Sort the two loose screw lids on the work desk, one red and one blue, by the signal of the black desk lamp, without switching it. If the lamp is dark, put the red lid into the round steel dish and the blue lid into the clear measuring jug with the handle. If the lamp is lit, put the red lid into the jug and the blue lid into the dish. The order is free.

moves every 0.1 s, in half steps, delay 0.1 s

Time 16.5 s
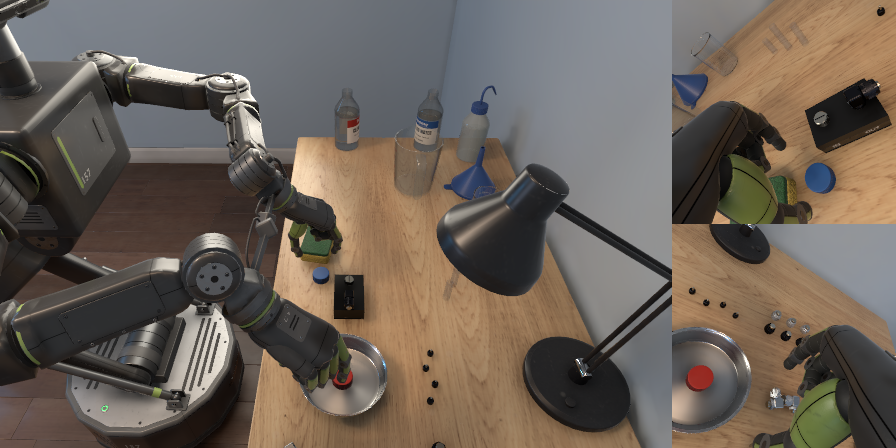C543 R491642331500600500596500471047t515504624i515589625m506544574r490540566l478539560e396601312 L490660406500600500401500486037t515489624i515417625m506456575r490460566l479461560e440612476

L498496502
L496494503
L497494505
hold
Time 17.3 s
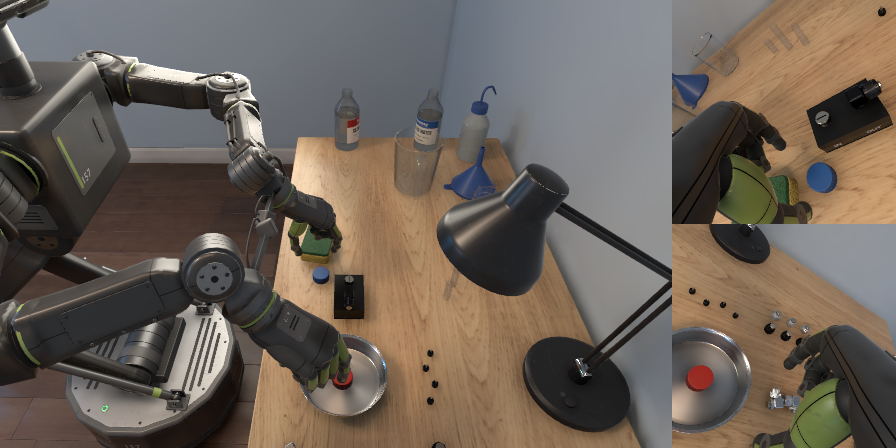C543 R491642331500600500596500471047t515504624i515589625m506544574r490540566l478539560e396601312 L490660406500600500401500486037t515489624i515417625m506456575r490460566l479461560e440612476

L504562499t500497500i500502500m500501500r501500500l501500500e494530491
L500552500t500493500i500506500m500500499r500500499l500500499
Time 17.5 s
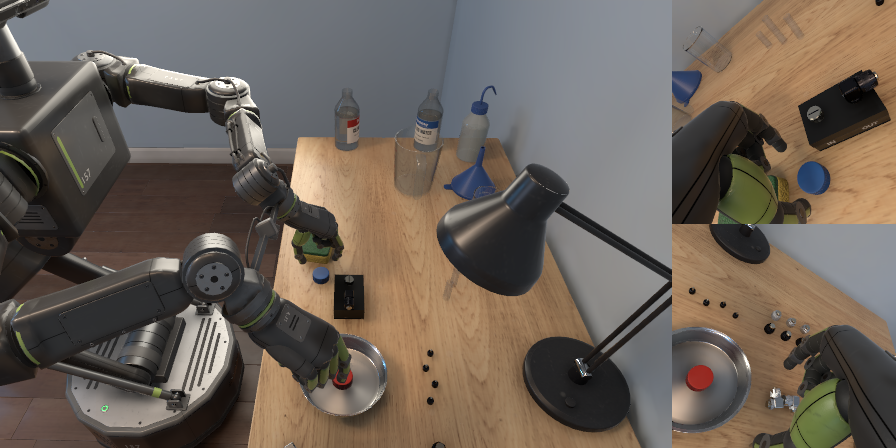C543 R491642331500600500596500471047t515504624i515589625m506544574r490540566l478539560e396601312 L491667406500600501401500486031t515485624i515421625m506456574r490460566l478461559e440614475

L498542502t500501500i500501500m500500501r500500501l500500501
L498532502t500496500i500506500m500500499r499500500l500500499
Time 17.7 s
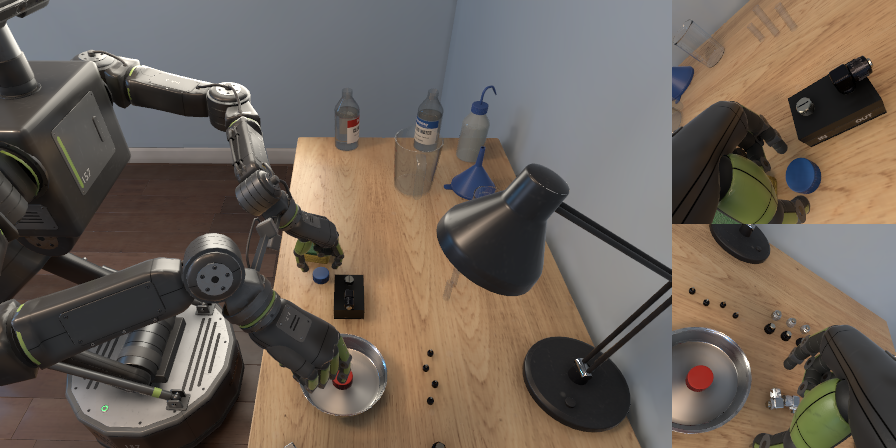C543 R492642331500600500596500471047t515504624i515589625m506544574r490540566l478539560e396601312 L491673406500600501401500486028t515483624i515423625m506456574r490460566l479461559e439617475

L498516502t500502500i500499500m500500501l500500501
L498504500t500501500
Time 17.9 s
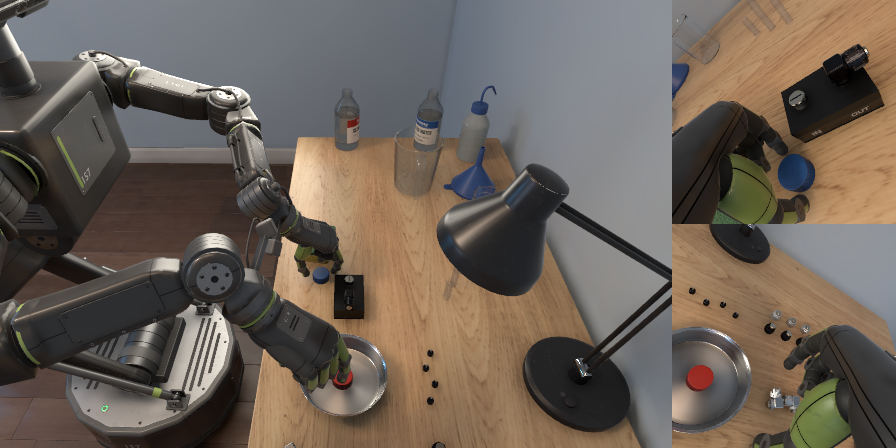C543 R491642331500600500596500471047t515504624i515589625m506544574r490540566l478539560e396601312 L491676406500600501401500486027t515482624i515425625m506456574r490460566l478461559e439619475

hold
Lt500494500i500506500
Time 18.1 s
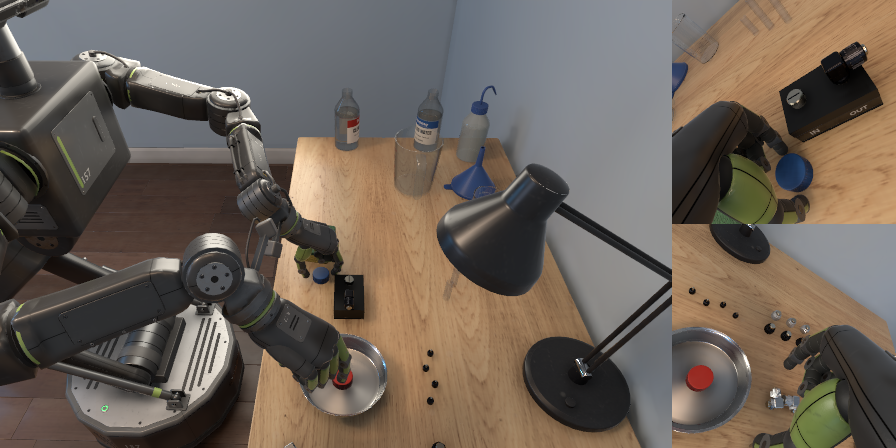C543 R491642331500600500596500471047t515504624i515589625m506544574r490540566l478539560e396601312 L491676406500600501401500486029t515483624i515423625m506456575r490460566l478461560e439620474

Lt500488500i500512500
Li500512500
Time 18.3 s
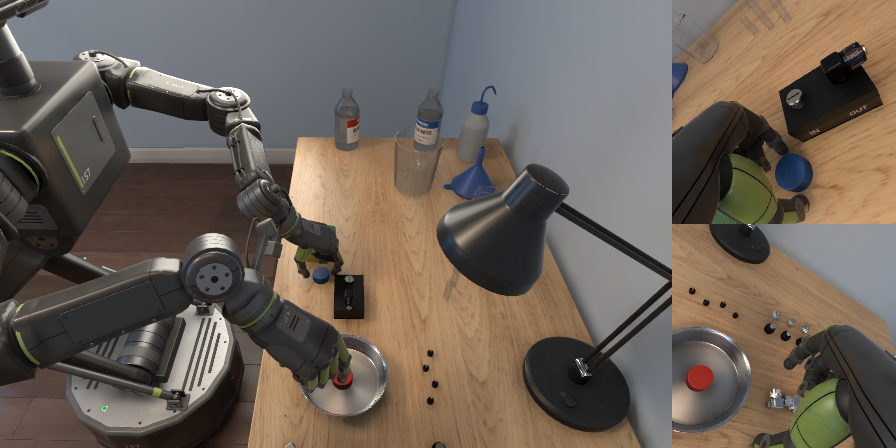C543 R491642331500600500596500471047t515504624i515589625m506544574r490540566l478539560e396601312 L491676406500600501401500486025t515481624i515426625m506456575r490460566l478461560e439620474

Lt500497500i500503500m500500499l501500499
Lt501493498i501507498m500500497r500500498l501500498
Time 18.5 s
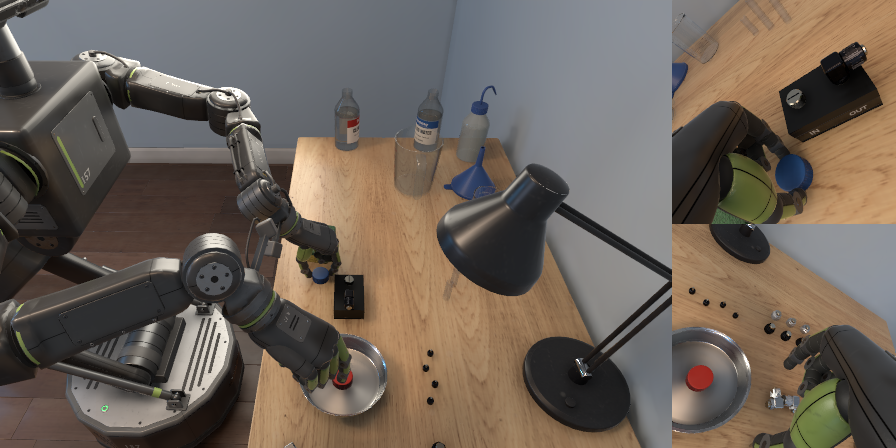C543 R491642331500600500596500471047t515504624i515589625m506544574r490540566l478539560e396601312 L491676406500600501401500486018t515476625i515430626m506456575r490460566l478461560e439620474

Lt501488497i502513496r500500497l501500497
Lt501487496m500500497
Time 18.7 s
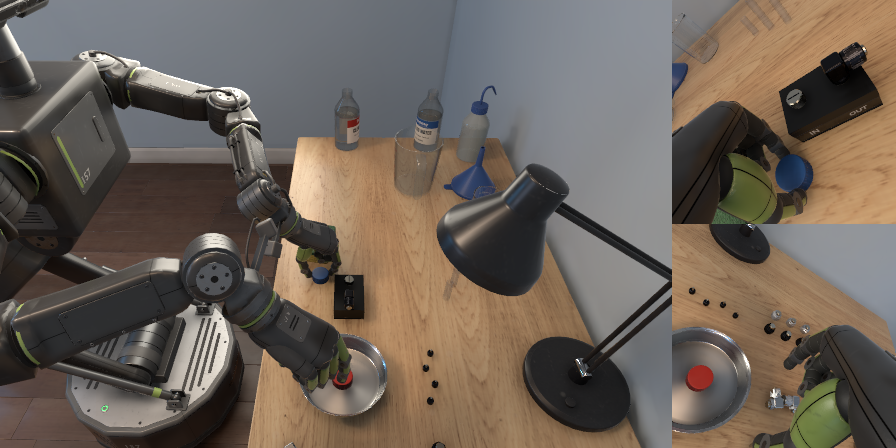C543 R491642331500600500596500471047t515504624i515589625m506544574r490540566l478539560e396601312 L491676406500600501401500486018t515476624i515431626m506456573r490460565l479461559e439620474

Lt501485497i502514497m500500497r500500497l501500497
Lm500500497r500500497
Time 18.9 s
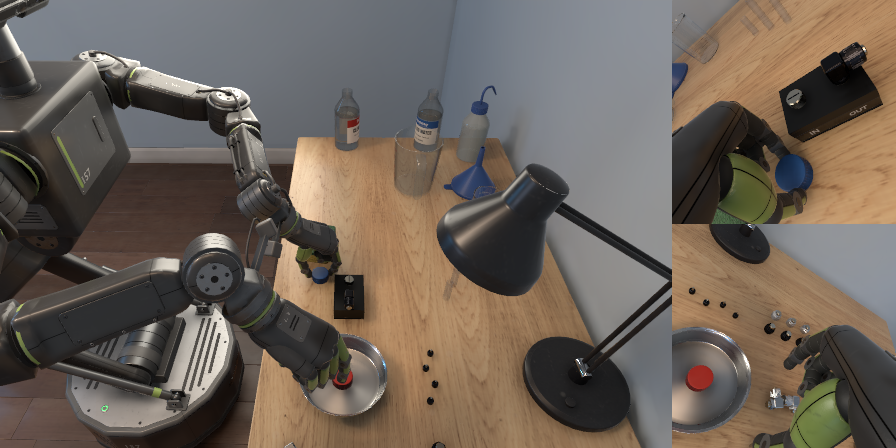C543 R491642331500600500596500471047t515504624i515589625m506544574r490540566l478539560e396601312 L491676406500600501401500486017t515476624i515431625m506456571r490460563l479461557e439620474

Lm500500497l501500498
Li501514496m500500497r500499497l500500498
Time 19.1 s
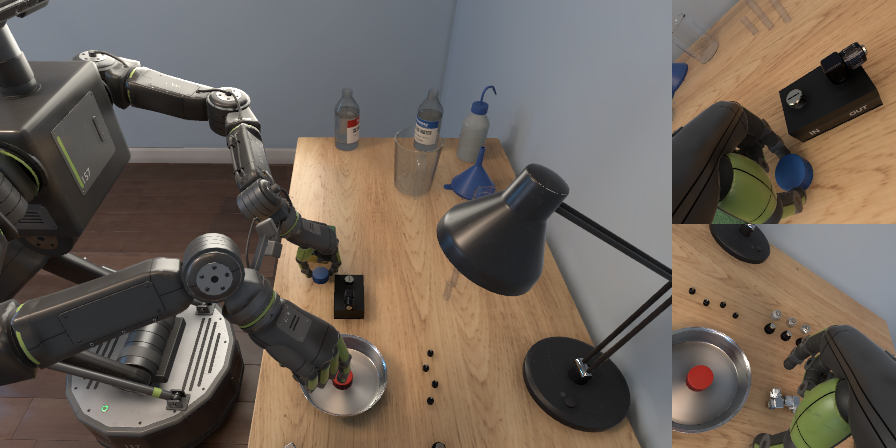C543 R491642331500600500596500471047t515504624i515589625m506544574r490540566l478539560e396601312 L491676406500600501401500486017t515475624i516431626m506456569r490460561l479460555e439620474

L498492502
L498462502m500500497r500499497l500500498
